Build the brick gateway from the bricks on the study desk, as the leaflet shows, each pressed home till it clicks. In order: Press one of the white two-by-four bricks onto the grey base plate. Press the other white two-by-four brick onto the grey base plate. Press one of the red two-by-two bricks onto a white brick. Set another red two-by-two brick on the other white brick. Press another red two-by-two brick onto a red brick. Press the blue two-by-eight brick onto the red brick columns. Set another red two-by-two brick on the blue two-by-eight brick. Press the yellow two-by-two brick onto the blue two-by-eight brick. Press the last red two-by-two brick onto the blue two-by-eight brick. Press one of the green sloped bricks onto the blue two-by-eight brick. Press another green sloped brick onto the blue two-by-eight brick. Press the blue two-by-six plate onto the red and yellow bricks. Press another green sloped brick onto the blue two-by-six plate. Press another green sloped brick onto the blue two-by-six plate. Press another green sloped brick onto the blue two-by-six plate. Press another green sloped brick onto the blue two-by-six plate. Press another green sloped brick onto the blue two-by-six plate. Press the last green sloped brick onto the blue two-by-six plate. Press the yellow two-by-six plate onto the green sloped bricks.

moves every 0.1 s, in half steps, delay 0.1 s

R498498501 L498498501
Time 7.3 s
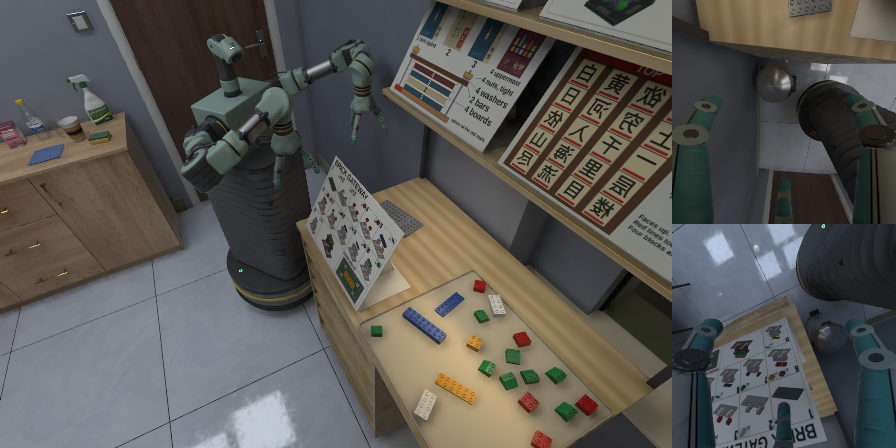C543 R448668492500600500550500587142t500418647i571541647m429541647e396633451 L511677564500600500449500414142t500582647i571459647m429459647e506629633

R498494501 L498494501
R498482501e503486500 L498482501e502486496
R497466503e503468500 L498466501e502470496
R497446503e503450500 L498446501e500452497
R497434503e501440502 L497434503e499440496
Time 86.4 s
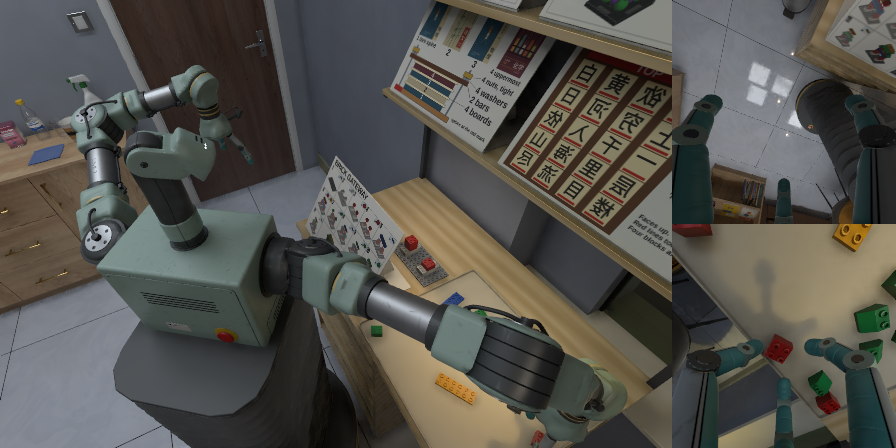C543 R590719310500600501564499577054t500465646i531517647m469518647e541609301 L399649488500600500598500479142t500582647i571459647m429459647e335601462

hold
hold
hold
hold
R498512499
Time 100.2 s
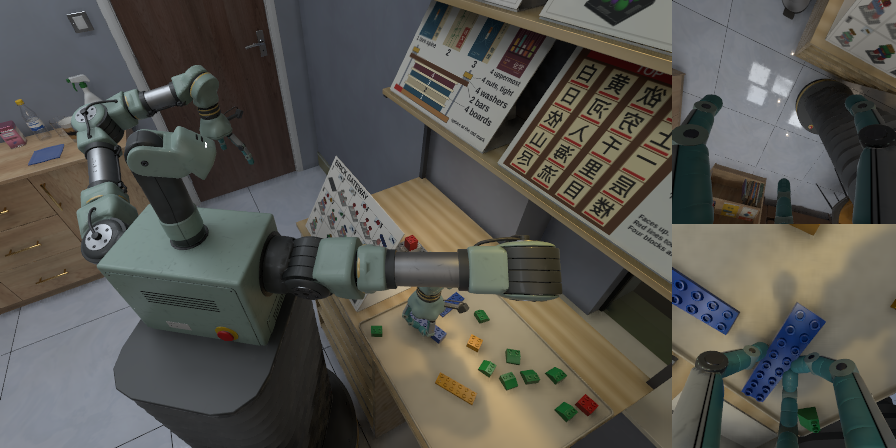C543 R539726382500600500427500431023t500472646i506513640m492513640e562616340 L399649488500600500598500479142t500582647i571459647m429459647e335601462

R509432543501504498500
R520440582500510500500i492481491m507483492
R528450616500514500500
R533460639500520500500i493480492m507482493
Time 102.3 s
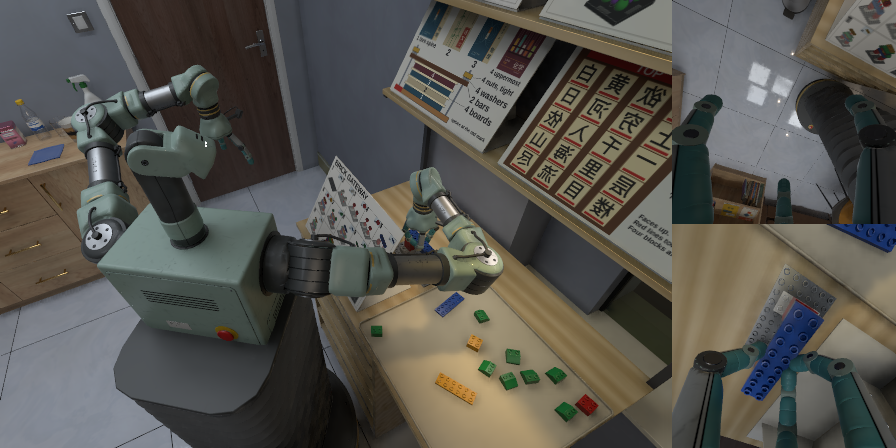C543 R545711443500600500410500457022t500470647i507511641m492511641e560657374 L399649488500600500598500479142t500582647i571459647m429459647e334601462

R492504491507496490500i500479493m500481494
R494504494507498492500
hold
R496502499i501479494m499481495
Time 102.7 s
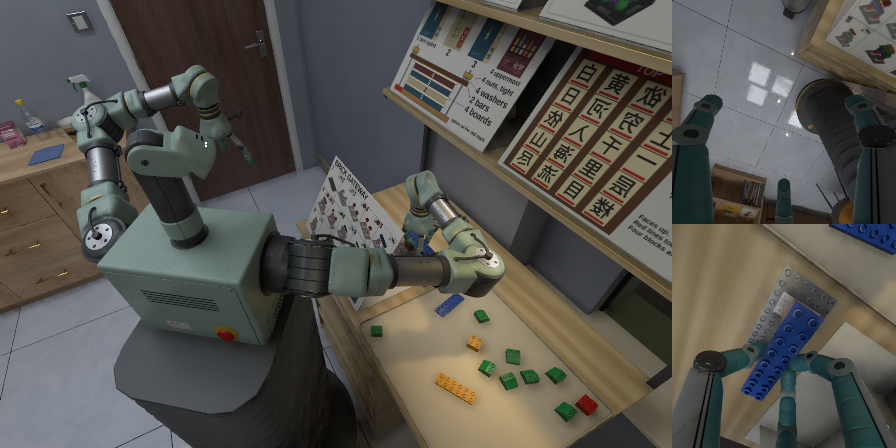C543 R545711443505600503411505455022t500470647i507511641m492511641e560657373 L399649488500600500598500479142t500582647i571459647m429459647e334601462

hold
R498502499
hold
hold
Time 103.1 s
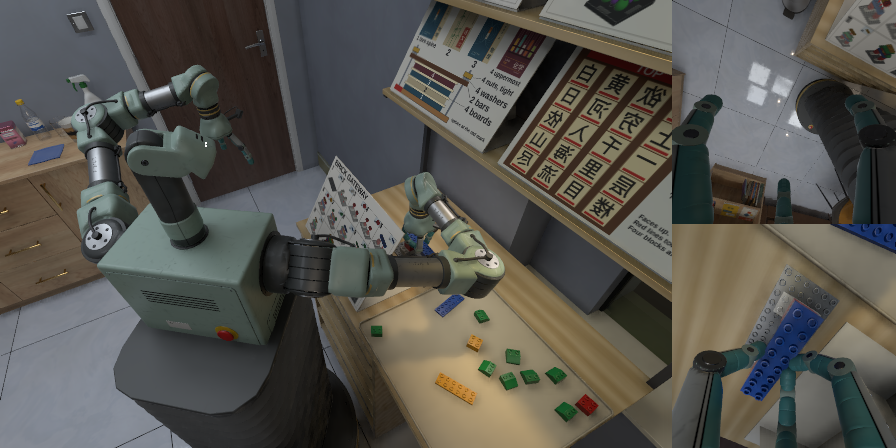C543 R545712443505600504411506455022t500469647i507510641m492510641e560658372 L399649488500600500598500479142t500582647i571459647m429459647e334601462

R499508497
R499516497
R499524497
R499530497t500531484i502480495m498481496
hold
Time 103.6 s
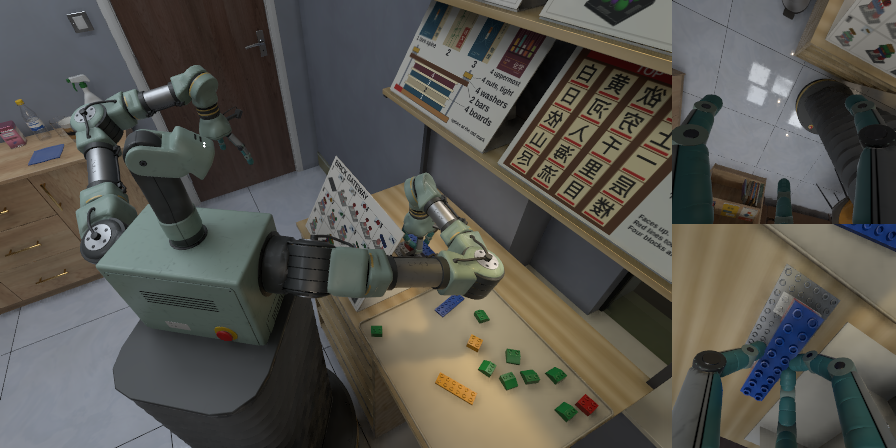C543 R545712443506600504411507456022t500469647i507510641m492510640e560658372 L399649488500600500598500479142t500582647i571459647m429459647e334601462

Rt500529487i487486489m512488490
R499510497
R499500497
R497496497
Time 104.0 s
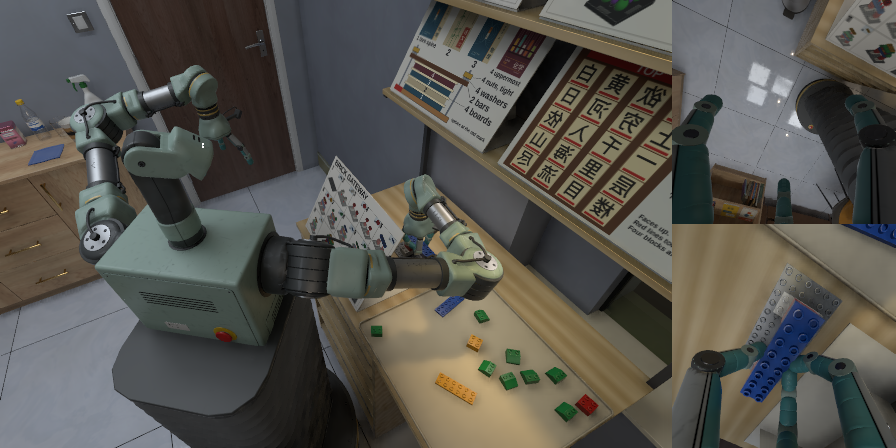C543 R545714443506600505411508456022t500470646i506512640m493512640e559659372 L399649488500600500598500479142t500582647i571459647m429459647e335601462

hold
hold
hold
hold
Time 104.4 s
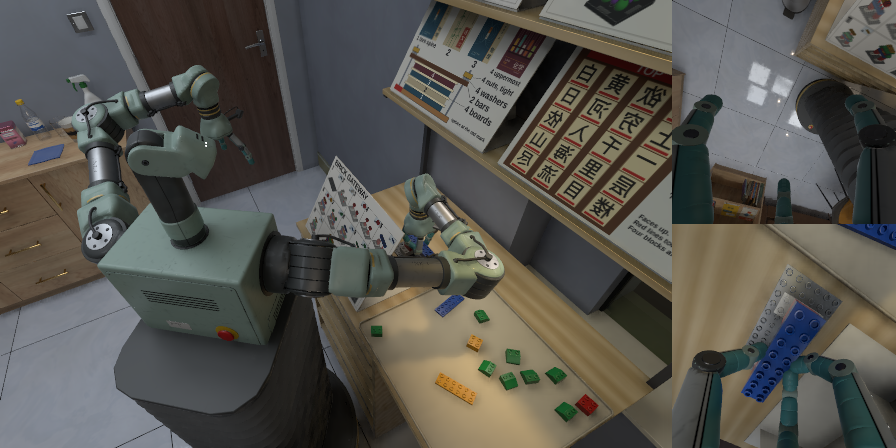C543 R545713443506600504411507456022t500471645i506513640m493513640e560658372 L399649488500600500598500479142t500582647i571459647m429459647e335601462

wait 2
Rt500514495i493492495m506493496
Rt500499500i499500500m501500500
Rt500498500i501501500m499501500
Rt500498500i502501500m498501500
Rt500497500i503501500m497501500
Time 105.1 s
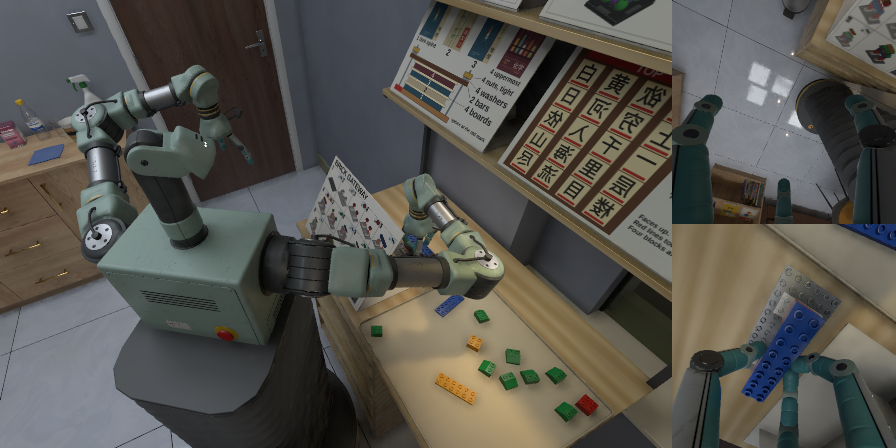C543 R545713443505600504411506455026t500469646i507514641m492514640e560658372 L399649488500600500598500479142t500582647i571459647m429459647e334601462

Rt500493501i513505503m488504503
R498496499t500492501i520505505m483504505
Rt500496500i518503504m483503504
Rt500501500i512501503m488502503
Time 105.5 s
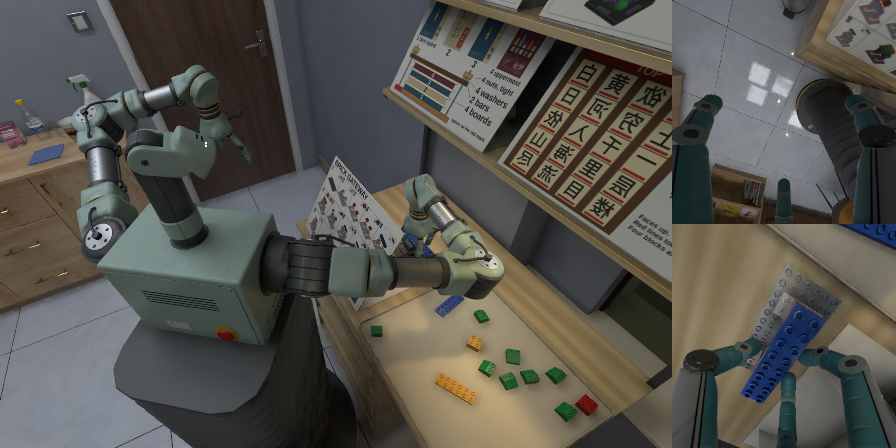C543 R545714443505600503411506455046t500461647i521518644m480517644e559659372 L399649488500600500598500479142t500582647i571459647m429459647e334601462

Rt500503500i507500501m493501502
Ri504500501m496500501
hold
R499484497m498500500
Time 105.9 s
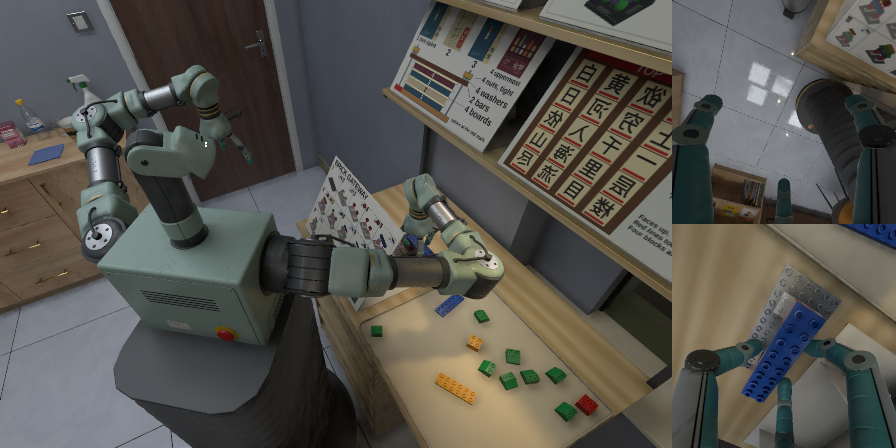C543 R545713443505600503411506455055t500464646i530518646m470518646e559658372 L399649488500600500598500479142t500582647i571459647m429459647e334601462

R499460496
R511448480500496500500
R527454456500492500500
R550474422498482499500
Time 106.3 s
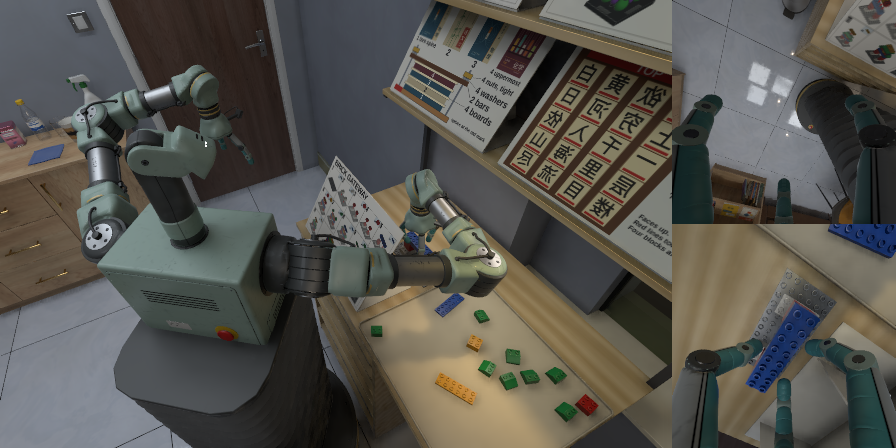C543 R546708442505600504411506454056t500464646i531518646m469518646e560656372 L399649488500600500598500479142t500582647i571459647m429459647e334601462

R569494392498470499500
R584504371498460499500
R588508364498452499500
R588508363498444499500
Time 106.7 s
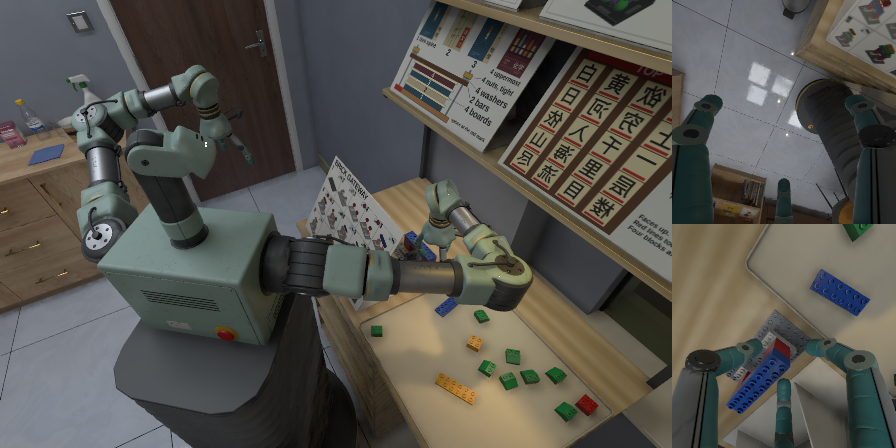C543 R557708425505600503420506440056t500464646i531518646m469518646e564644356 L399649488500600500598500479142t500582647i571459647m429459647e334601462

R588508363498440499500
R590508363500436500500
R592508364500432500500
R595508363500430500500e474422458
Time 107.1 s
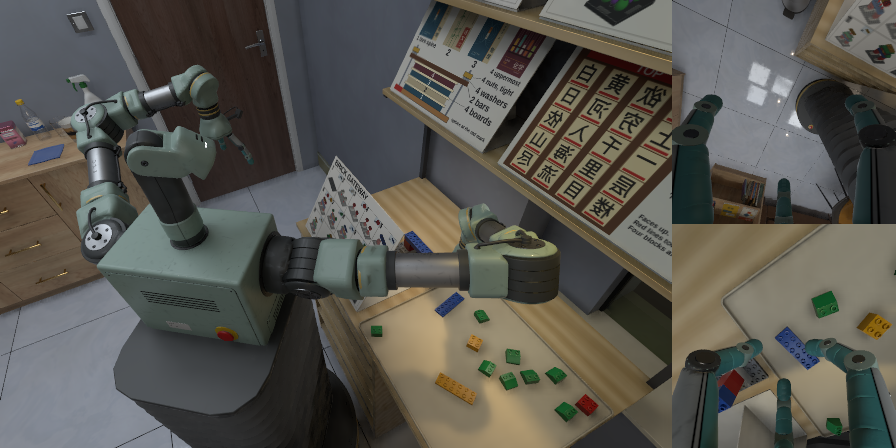C543 R572710403503600503445505417056t500464646i531518646m469518646e562617342 L399649488500600500598500479142t500582647i571459647m429459647e334601462

R594508360498428499500e477452459
R594510360498428499500e481474460
R592510359496428499500e487494462
R592512359496428499500
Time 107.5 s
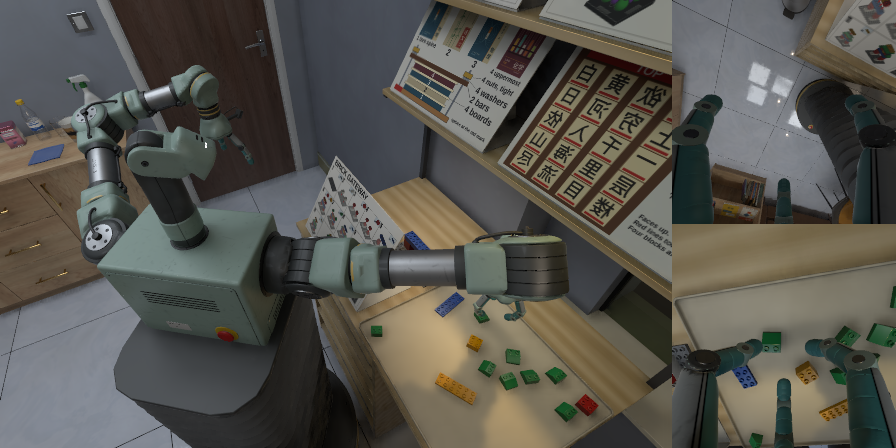C543 R587712380502600503481504402056t500464646i531518646m469518646e558606335 L399649488500600500598500479142t500582647i571459647m429459647e334601462

R592510359496428499500
R592512359496432499500
R591512361496434499500
R589512363496440501500
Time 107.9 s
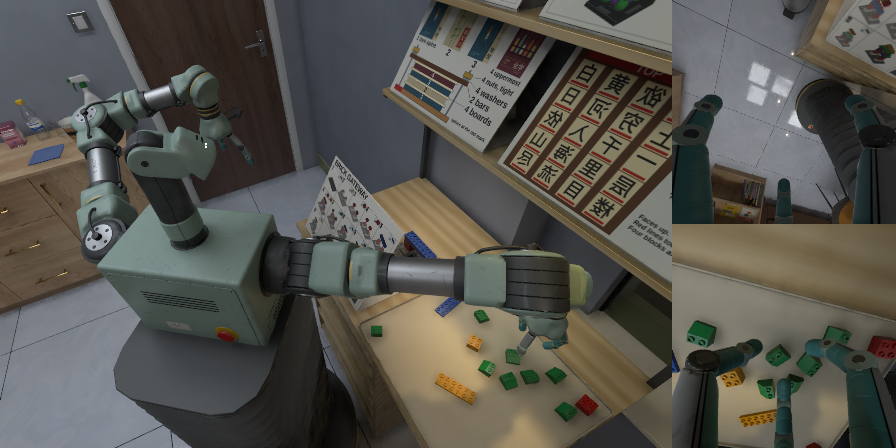C543 R602715358501600502519502402056t500464646i531518646m469518646e557608329 L399649488500600500598500479142t500582647i571459647m429459647e334601462

R587510366497446501500
R580510377497454501500
R571508391498464499500
R555512415499474497500
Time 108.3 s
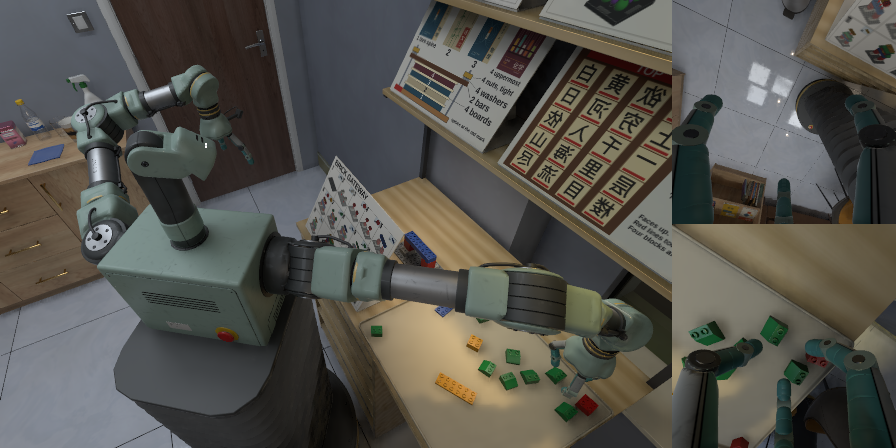C543 R617717336499600501546501411056t500464646i531518646m469518646e558617327 L399649488500600500598500479142t500582647i571459647m429459647e334601462

R537520445499484497500
R520522471499490497500
hold
R502506494
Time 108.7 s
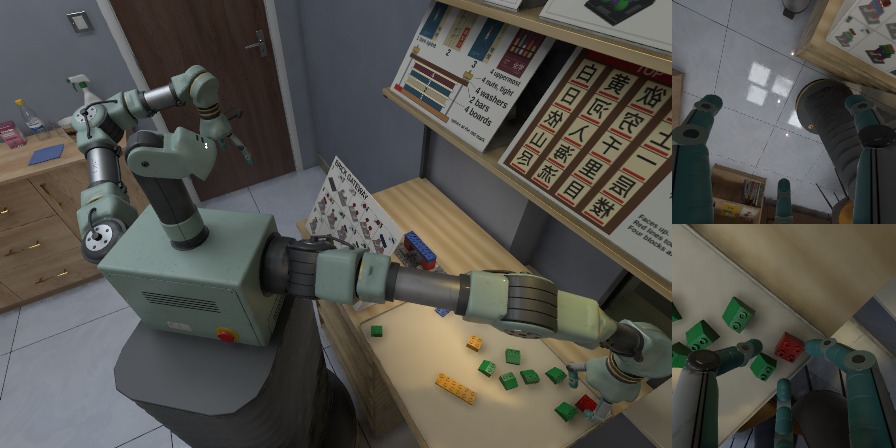C543 R623721328499600501554501416056t500464646i531518646m469518646e561628332 L399649488500600500598500479142t500582647i571459647m429459647e334601462

hold
hold
hold
R498512499i499499500
R500524500t500504499i495497499m505497499
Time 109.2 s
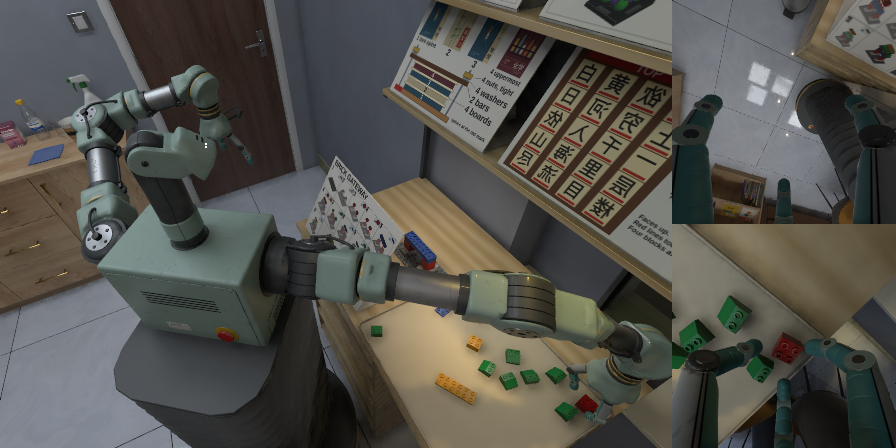C543 R623721327500600500555500416056t500464646i531518646m469518646e561629333 L399649488500600500598500479142t500582647i571459647m429459647e334601462

R500532500t500501500i500499500m500500501
R502530501i501500500m500500501
R500520500
hold
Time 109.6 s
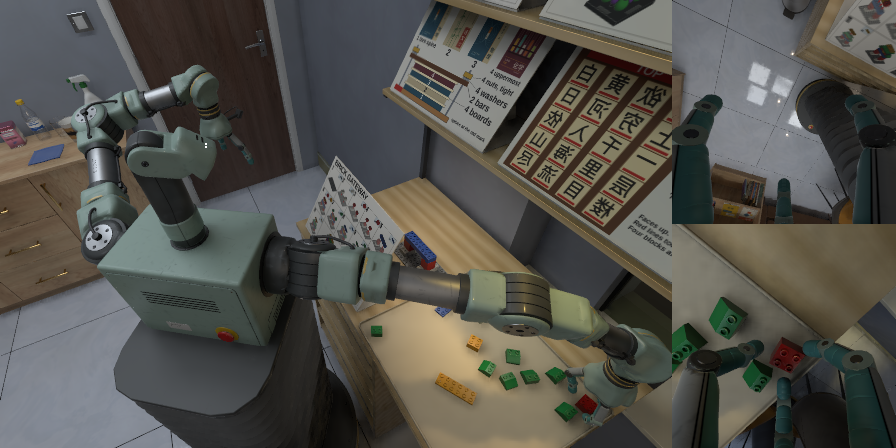C543 R623726327500600500554500416053t500466646i529517646m470517647e562634336 L399649488500600500598500479142t500582647i571459647m429459647e334601462

R498500499
hold
hold
hold
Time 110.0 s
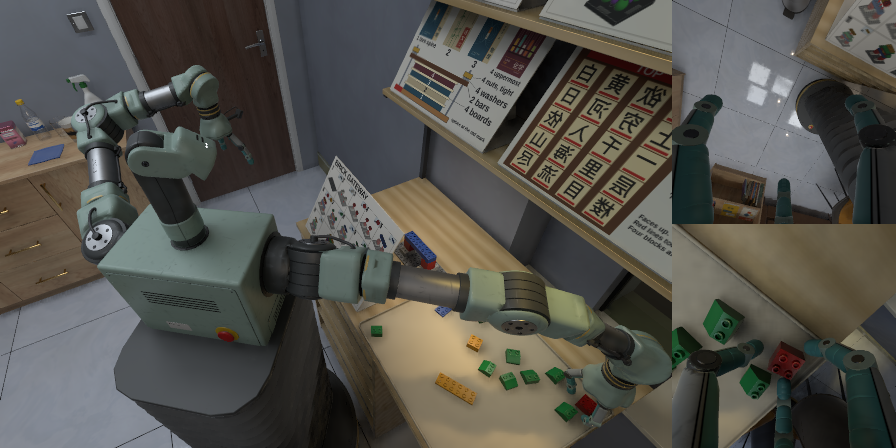C543 R624728328500600500555500416054t500465646i530517646m469518647e562635338 L399649488500600500598500479142t500582647i571459647m429459647e334601462

Rt500508500i493496500m508495499
Rt500512500i490495500m511494499
Rt500512500i490495500m511494499
Rt500512500i490494500m510494500
Rt500501499i497499499m502499499
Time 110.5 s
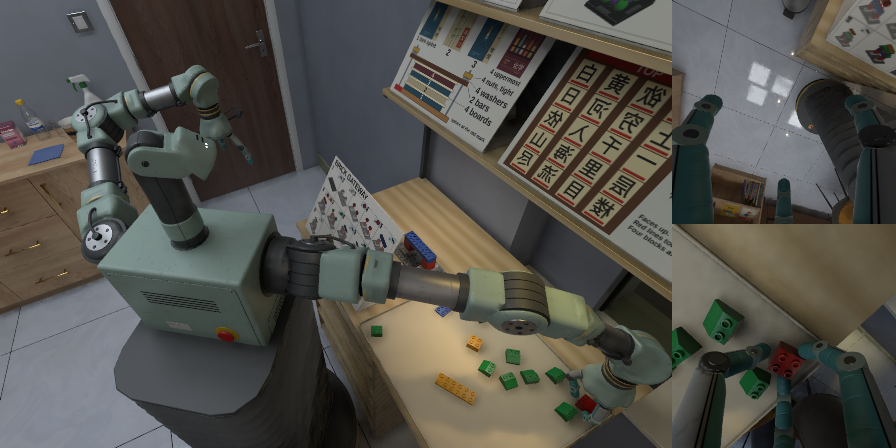C543 R624728328500600500555500416035t500476646i523513647m478513647e562635338 L399649488500600500598500479142t500582647i571459647m429459647e334601462

Rt500506496i487493494m512494494
Rt500515491i476487486m523488486
Rt500521489i471484481m529485481
R496484499i471486482
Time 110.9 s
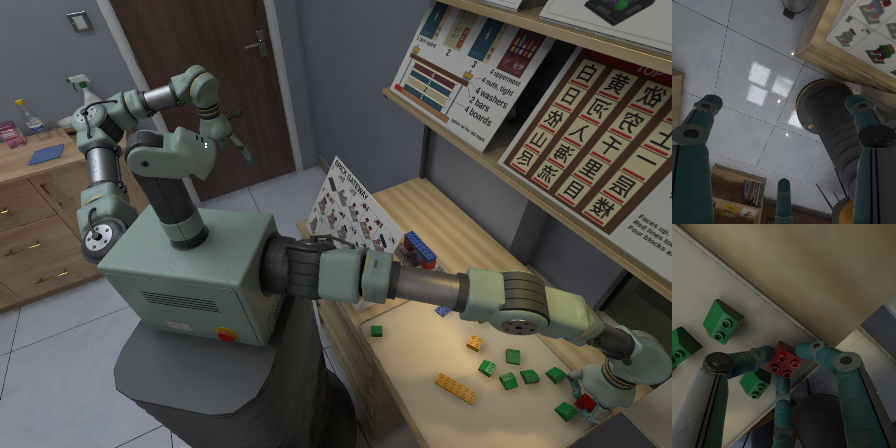C543 R624728328500600500555500416029t500479645i521511646m479510646e562635338 L399649488500600500598500479142t500582647i571459647m429459647e334601462

R496462499t500519490m528486483
R489444509
R476438528
R459442556500500500500t500518491
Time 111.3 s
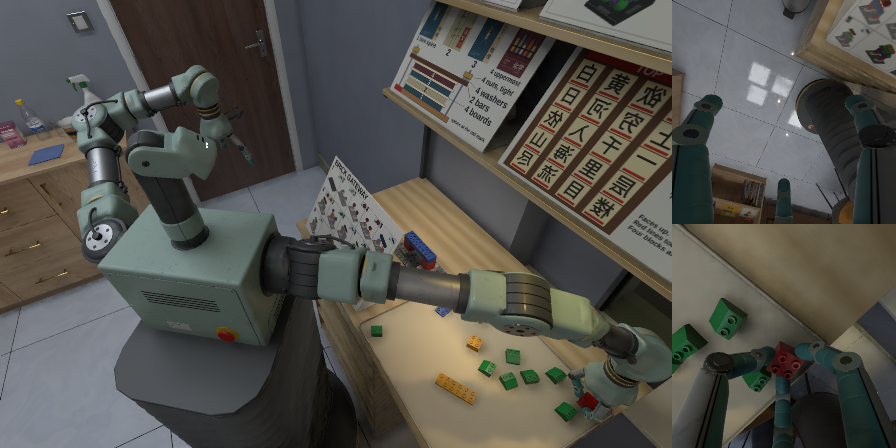C543 R623724328500600500554500416028t500481644i521511646m480510645e562631334 L399649488500600500598500479142t500582647i571459647m429459647e334601462

R441452592
R425464621500502500500
R414472636
R408476641500504500500
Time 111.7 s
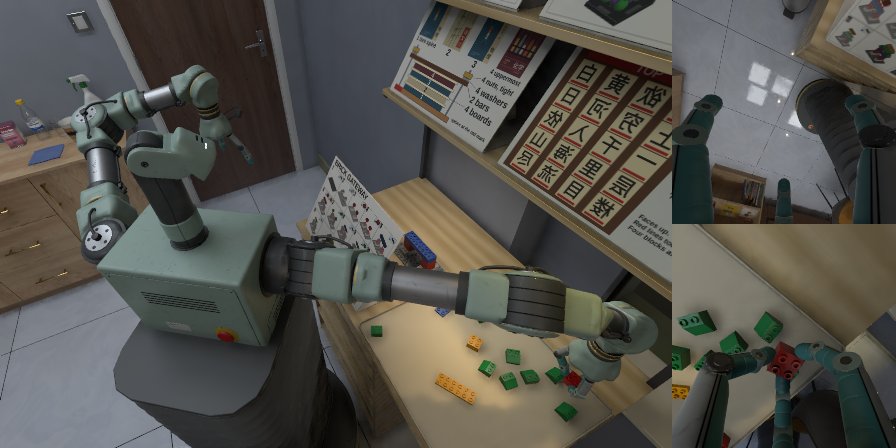C543 R615717340500600500554500416027t500481644i521511646m480510645e558618327 L399649488500600500598500479142t500582647i571459647m429459647e334601462

R407478638e496464511
R407478638502504501500e501478517
R408478636502506501500e506494521
R408480636502506501500t500517491i471487482m529487483
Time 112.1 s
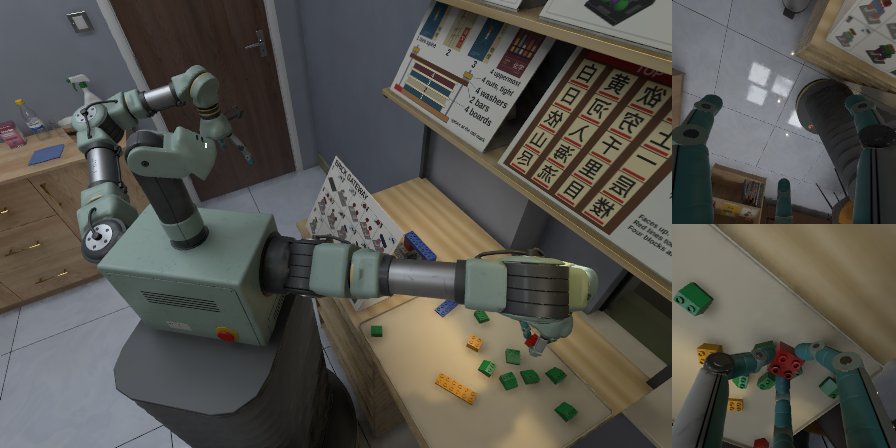C543 R601713362500600499553500415027t500481644i521511646m480510645e557610329 L399650488500600500598500479142t500582647i571459647m429459647e334601462

R405480637502506501500
R408480636500506500500
R408478636500506500500
R408480636500506500500
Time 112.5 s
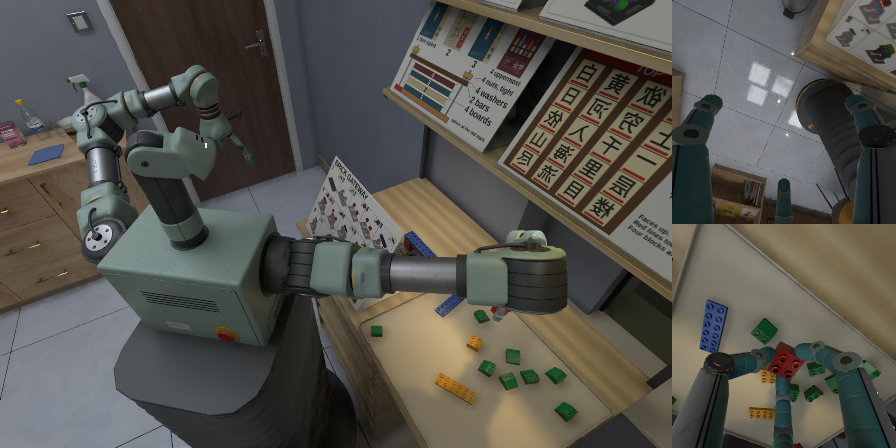C543 R586710385500600500550500413027t500481644i521511646m480510645e559611333 L399649488500600500598500479142t500582647i571459647m429459647e334601462

R408480636
R408480636503506499500
R408480634
R408478634502506501500e510640600
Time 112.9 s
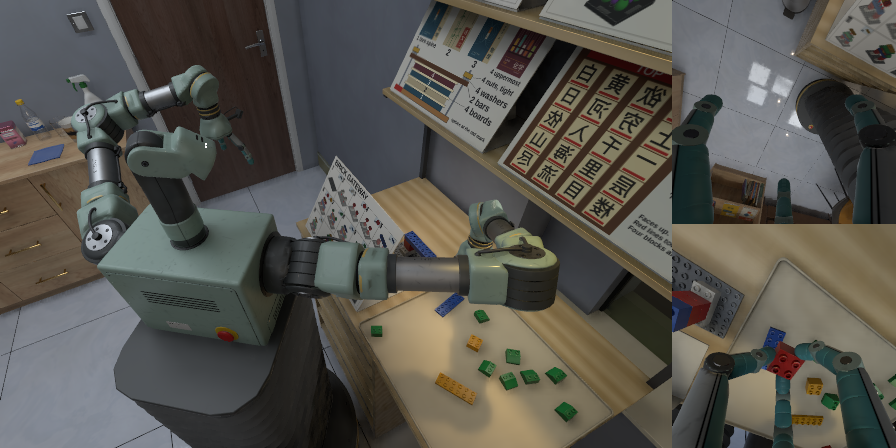C543 R572708407500600499548500412027t500481644i521511646m480510645e563623342 L399649488500600500598500479142t500582647i571459647m429459647e334601462

R408478636e499636620
R408478636500504500500e489614639
R409478632500504500500i470488482m529488483
R415480622
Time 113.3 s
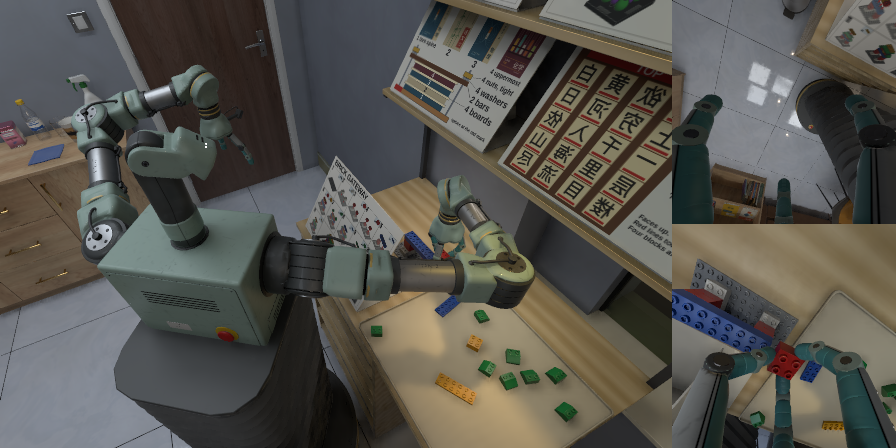C543 R557705429499600500545500411027t500481644i521511646m480510645e564644359 L399649488500600500598500479142t500582647i571459647m429459647e334601462

R426482606
R441492584501502498500
R462510553
R479520527
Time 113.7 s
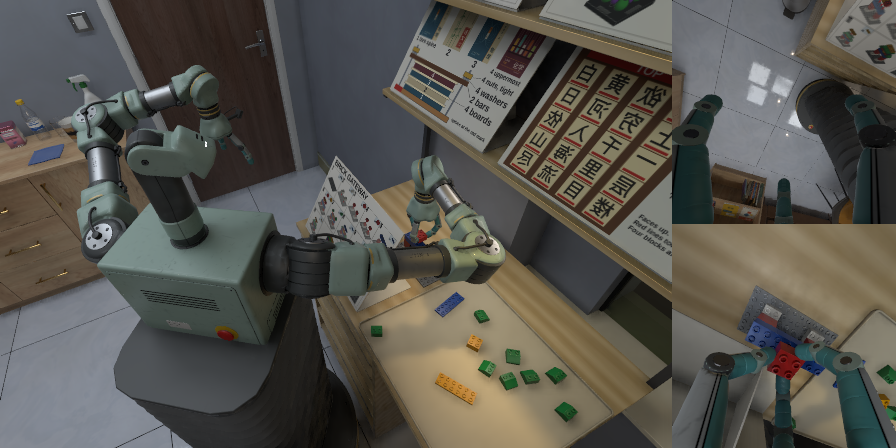C543 R545703448499600500544500410027t500481644i521511646m480510645e560652379 L399650488500600500598500479142t500582647i571459647m429459647e334601462

R491516510
Rt500516492i470488481m530489482
hold
R496498499
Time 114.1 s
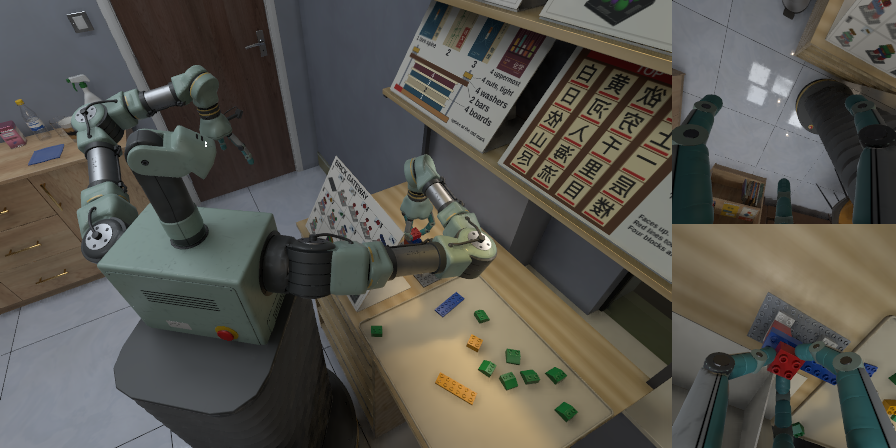C543 R543706452500600500544500410027t500481644i521511646m480510645e558655383 L399649488500600500598500479142t500582647i571459647m429459647e334601462

hold
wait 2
R499500496497498495500
R501502496494496492500
R499502496494496492500
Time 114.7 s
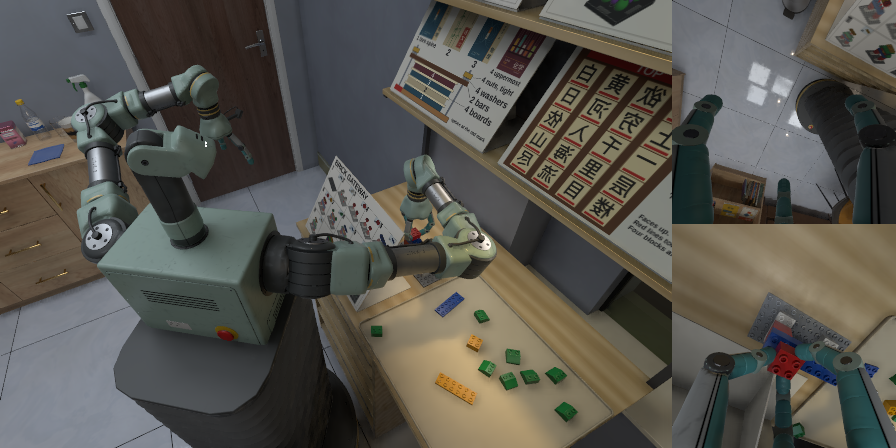C543 R542706452500600500544500410027t500481644i521511646m480511645e558655383 L399649488500600500598500479142t500582647i571459647m429459647e334601462

R499502497496498494500e500488515
R497502497
R498502499
hold
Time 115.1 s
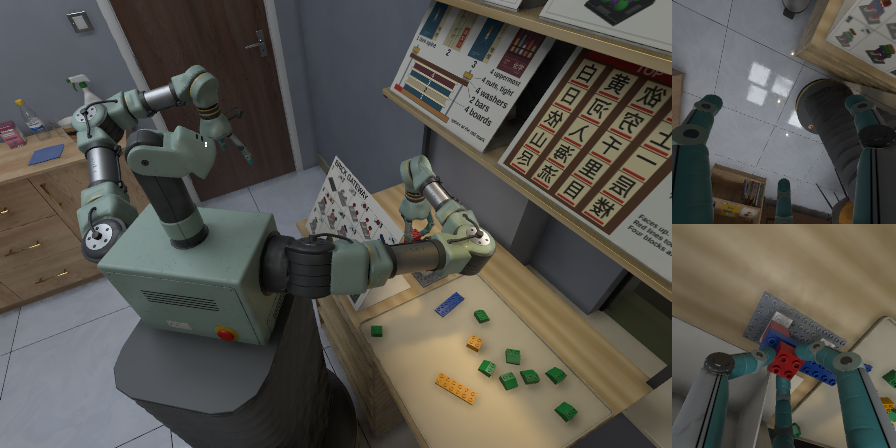C543 R543707451504600497545496411027t500481644i521511646m480511645e558653385 L399649488500600500598500479142t500582647i571459647m429459647e334601462

R499502497
Rt500515493i469488481m531489482
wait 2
R498506499
R499512497
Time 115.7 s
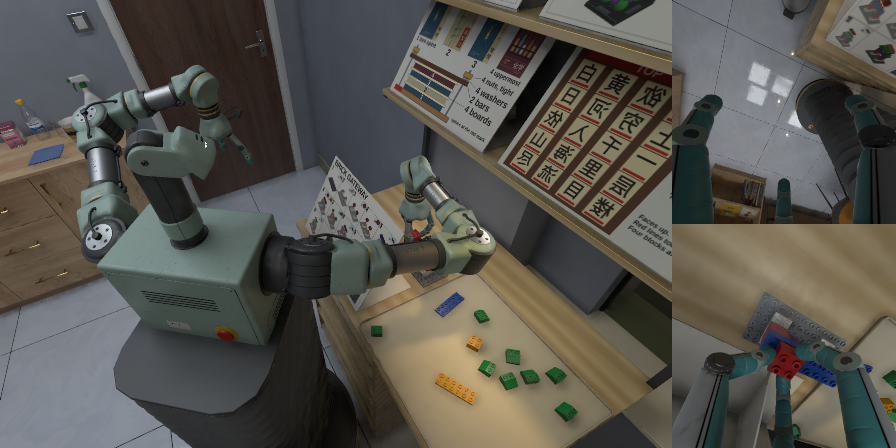C543 R543707451504600497545495411027t500482644i521511646m480511645e558653385 L399649488500600500598500479142t500582647i571459647m429459647e334601462

R499518497
R499522497
hold
R499516497
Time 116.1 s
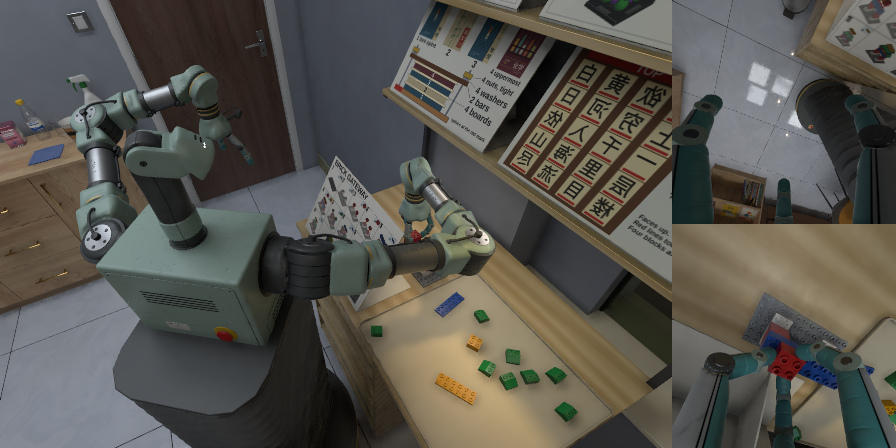C543 R543708452504600498545496411027t500482644i521512646m480511645e558654385 L399649488500600500598500479142t500582647i571459647m429459647e334601462

R499508497t500513494m530489482
R499502497
R499500497t500516491i472484483m527485483
hold
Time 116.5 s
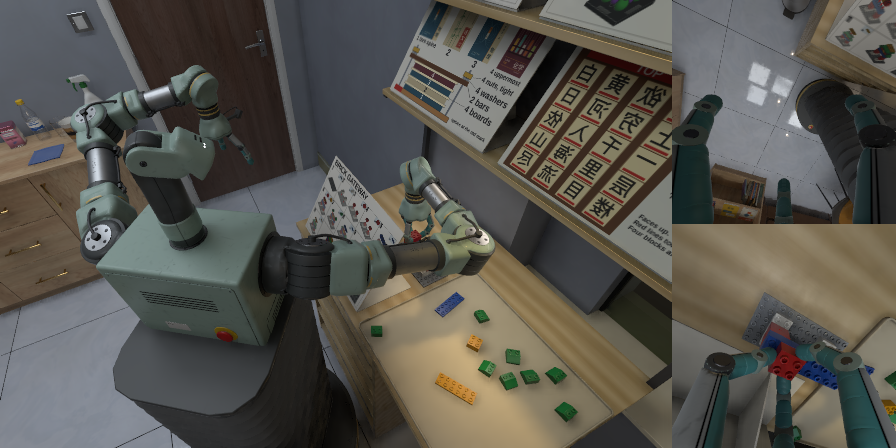C543 R543708452504600497545496411027t500482644i521512646m480511645e558654385 L399649488500600500598500479142t500582647i571459647m429459647e335601462

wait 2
R499498497t500509496i485492493m515492493
Rt500501500i499500500m501500500
R499496497t500499500i501501500m499501500
R499494497t500498500i502501500m498501500
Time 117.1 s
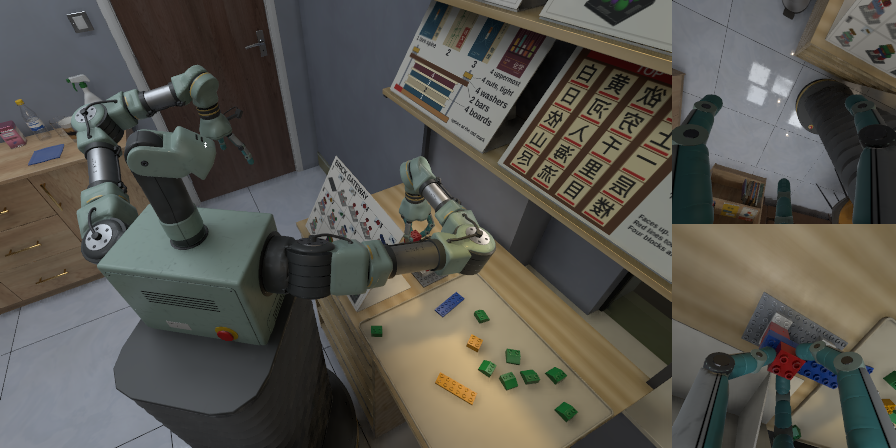C543 R543708452504600497545495411030t500481644i522512646m478511646e558653385 L399649488500600500598500479142t500582647i571459647m429459647e334601462

R499474496t500497500i502501500m498501500
R501452490500502500500t500490501i506504500m494504500
R511446459500508500500t500488501i507505500m493506500
R523460423500516500500t500490501m495504500
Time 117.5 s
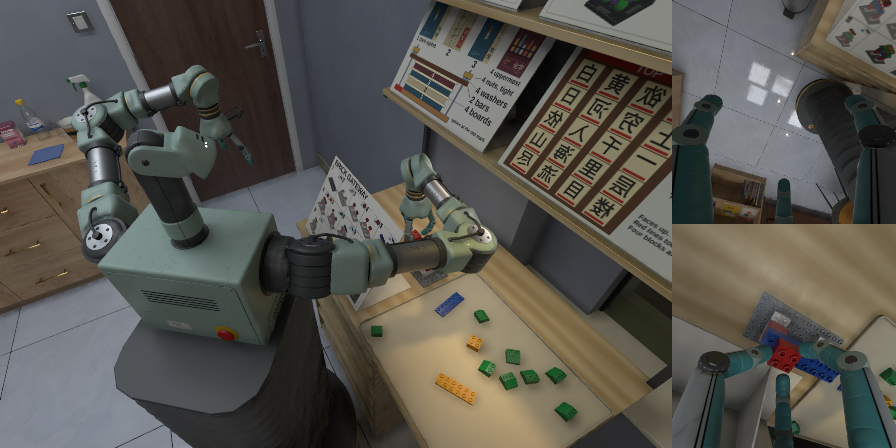C543 R543704451504600497544495411041t500474645i526514646m474514646e559652385 L399649488500600500598500479142t500582647i571459647m429459647e334601462

R537486386502532501500t500494501
R545508359502546501500m499501501
R552524345503558499500
R554530341503566499500
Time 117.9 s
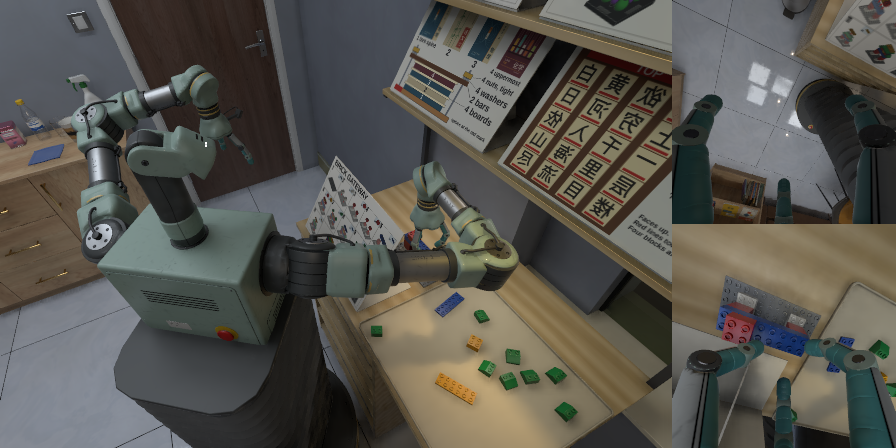C543 R549702433503600497527496404053t500466646i530517646m470517646e563647369 L399649488500600500598500479142t500582647i571459647m429459647e334601462

R552532340504570501500
R551532342504574501500
R551532342504576501500
R551532342504574501500
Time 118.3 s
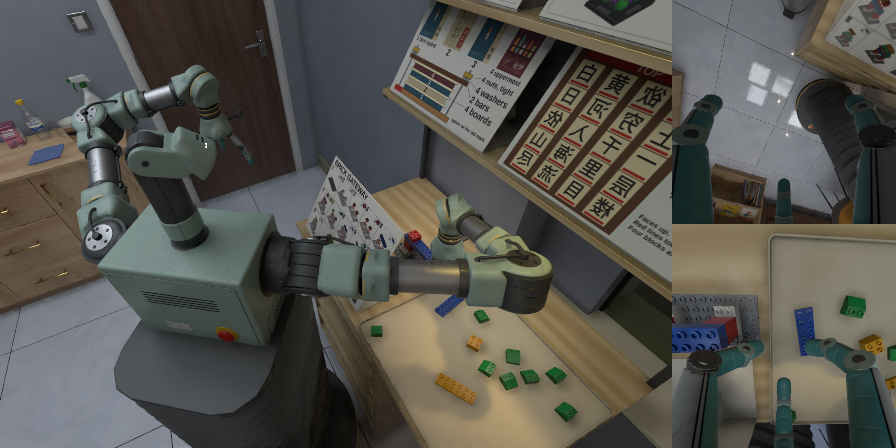C543 R558709407503600497489498401054t500466646i531517646m470517647e564628345 L399649488500600500598500479142t500582647i571459647m429459647e334601462

R552532345506570502500
R551532348506562502500
R547528362504550501500e470452444
R538526382502538501500
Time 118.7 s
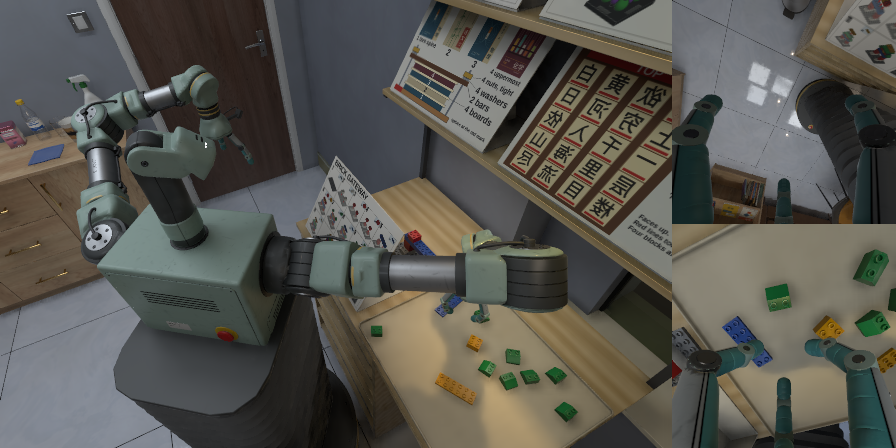C543 R567715383501600499452500412054t500466646i531517646m470517647e558609332 L399649488500600500598500479142t500582647i571459647m429459647e334601462

R527530416502524501500
R515534448
R506526475
R501514490
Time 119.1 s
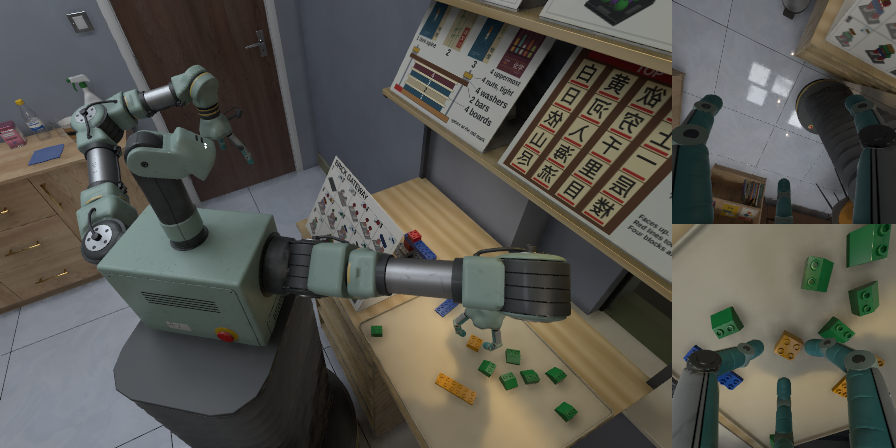C543 R571720369500600500441500419054t500466646i531517646m470517647e556606327 L399649488500600500598500479142t500582647i571459647m429459647e335601462

hold
hold
hold
R498512499
R498526499500498500500
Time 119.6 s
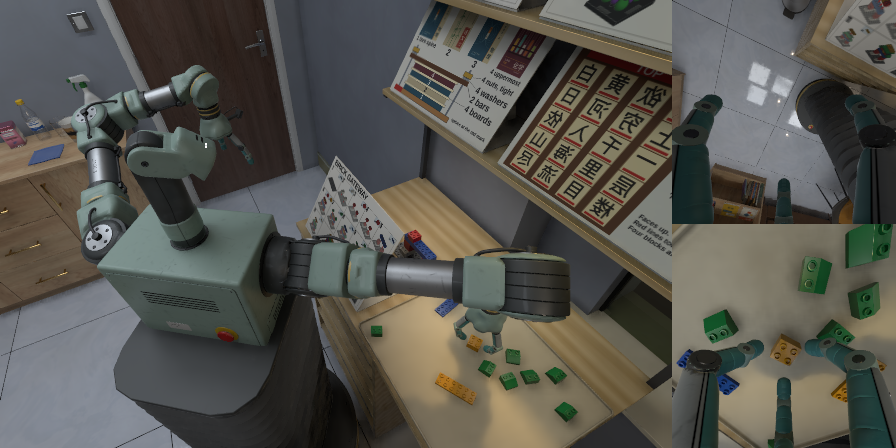C543 R572721369500600500441500419054t500466646i531517646m470517647e556607327 L399649488500600500598500479142t500582647i571459647m429459647e335601462

R498536499
R498532499
R496522499
hold
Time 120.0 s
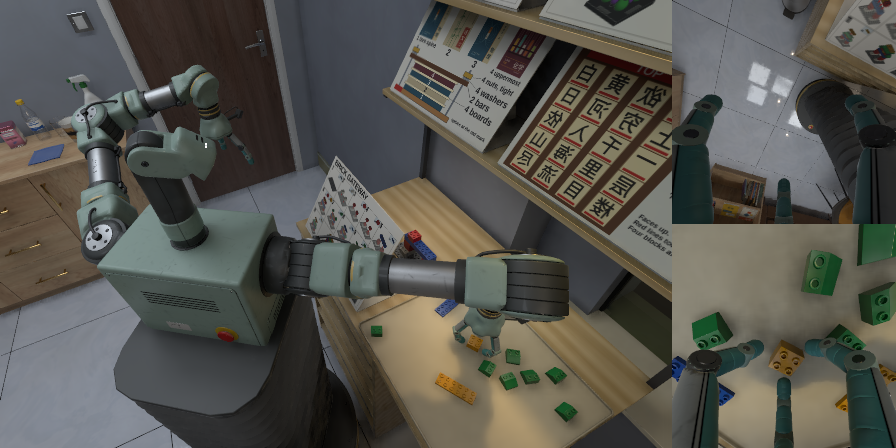C543 R572727369500600500442500419054t500466646i531517646m470517647e558611329 L399649488500600500598500479142t500582647i571459647m429459647e335601462

hold
hold
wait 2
Rt500507501i493496501m508496500
Rt500511501i490494501m511494500
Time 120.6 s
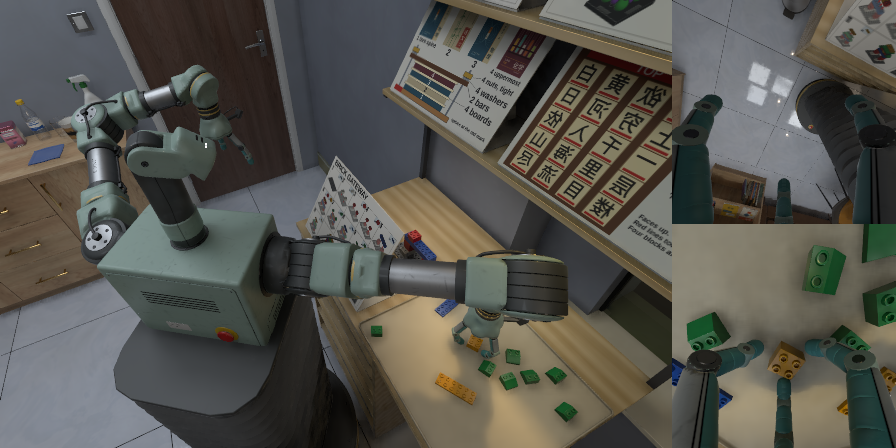C543 R572728369500600500442500419053t500466646i530517646m470517647e558612329 L399649488500600500598500479142t500582647i571459647m429459647e334601462

Rt500512500i490494500m511494500
Rt500513500i488493500m511493500
Rt500502499i495498498m504498498
Rt500507495i486493492m514493492
